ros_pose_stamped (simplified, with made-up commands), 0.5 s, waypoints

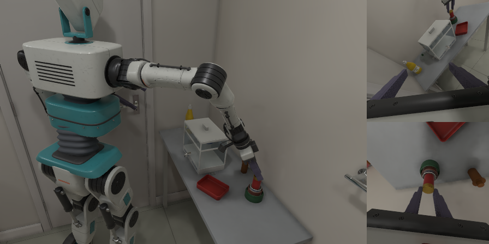R 203 -736 128, 15 -49 -86, 96 29 0, 33. L 354 -73 305, 33 -75 -57, -90 -8 -42, 128. Camera -653 -699 773, 83 31 -46, 36 -93 4
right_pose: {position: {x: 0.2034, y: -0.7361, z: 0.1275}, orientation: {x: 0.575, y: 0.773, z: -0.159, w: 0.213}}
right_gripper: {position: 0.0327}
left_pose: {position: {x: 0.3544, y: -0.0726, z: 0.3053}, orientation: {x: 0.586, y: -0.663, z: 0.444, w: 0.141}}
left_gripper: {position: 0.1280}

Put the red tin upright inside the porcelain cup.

right_pose: {position: {x: 0.2040, y: -0.7360, z: 0.0815}, orientation: {x: 0.575, y: 0.774, z: -0.159, w: 0.213}}
right_gripper: {position: 0.0224}
left_pose: {position: {x: 0.3549, y: -0.0722, z: 0.3052}, orientation: {x: 0.587, y: -0.663, z: 0.444, w: 0.141}}
